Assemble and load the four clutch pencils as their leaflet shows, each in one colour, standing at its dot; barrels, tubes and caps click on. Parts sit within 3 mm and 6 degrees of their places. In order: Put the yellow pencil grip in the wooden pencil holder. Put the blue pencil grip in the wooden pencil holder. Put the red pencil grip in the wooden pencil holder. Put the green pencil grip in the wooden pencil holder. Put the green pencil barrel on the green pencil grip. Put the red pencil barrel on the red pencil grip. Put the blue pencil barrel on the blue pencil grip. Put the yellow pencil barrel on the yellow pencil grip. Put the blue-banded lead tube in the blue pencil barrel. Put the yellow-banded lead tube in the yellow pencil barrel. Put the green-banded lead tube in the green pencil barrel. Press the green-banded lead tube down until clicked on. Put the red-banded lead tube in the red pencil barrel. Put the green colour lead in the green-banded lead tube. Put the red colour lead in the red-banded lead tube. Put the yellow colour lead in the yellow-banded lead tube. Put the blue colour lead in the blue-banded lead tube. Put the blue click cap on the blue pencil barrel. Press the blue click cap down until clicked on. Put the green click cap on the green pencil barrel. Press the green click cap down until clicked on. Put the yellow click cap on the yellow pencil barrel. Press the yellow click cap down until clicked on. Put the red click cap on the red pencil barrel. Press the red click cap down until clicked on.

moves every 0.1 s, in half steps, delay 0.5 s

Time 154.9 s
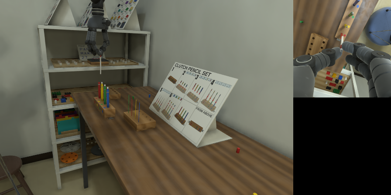C519 R437529508500600498435498424002t500489676i515508676m485518678e482414413

hold
hold
hold
hold
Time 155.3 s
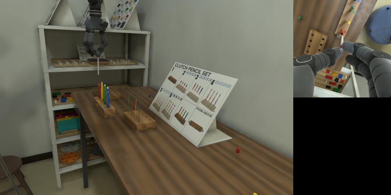C519 R435531509500600498435498424002t500489676i515508676m485518678e481415415

R497516497503500500500
R498534496504500498500
R500542494504500498500
R498536496504500498500
R497526497
R496518499
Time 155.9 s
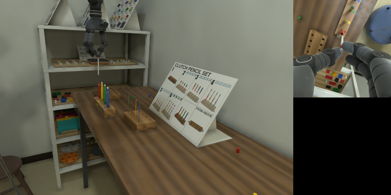C519 R436532509500600499435499424002t500489676i515508676m485518678e482416415

R497516500
R497520500
R497530500e505516509
R497542500
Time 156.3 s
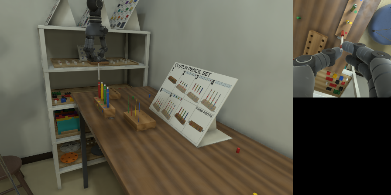C519 R436540508501600501435501424002t500489676i515508676m485518678e485421416

R498554499
R498562499
R498564499
R497558500
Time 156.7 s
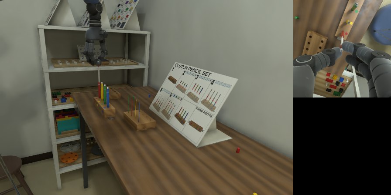C519 R436544508501600501435502424002t500489676i515508676m485518678e486424417

R497546500e506530515
R497532500
R498516499
hold
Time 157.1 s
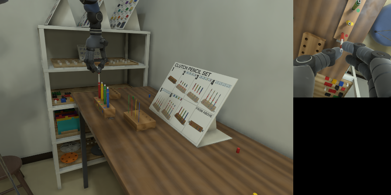C519 R436558508501600501435501424002t500489676i515508676m485518678e488431421

hold
hold
hold
Rt500487499i500512501
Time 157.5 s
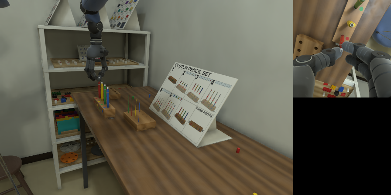C519 R436565508501600501435501424002t500489676i515508676m485518678e489436423

Rt500490497i500511500
Rt500491497i500511500
Rt500495500i500506501
Rt500498502i500502502
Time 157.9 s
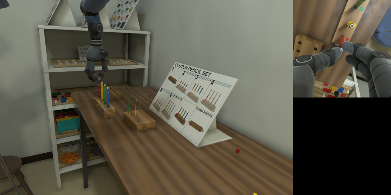C519 R436566508501600501435502424002t500489676i515508676m485518678e489436423

Rt500500503i500499502
hold
hold
hold
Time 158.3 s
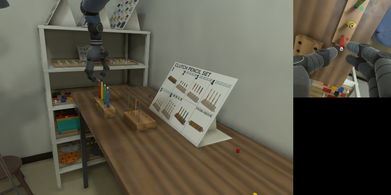C519 R436565508501600501435502424019t500478674i515520676m485518678e489436423

hold
R497486500
R496474502
R498470506
R501476511
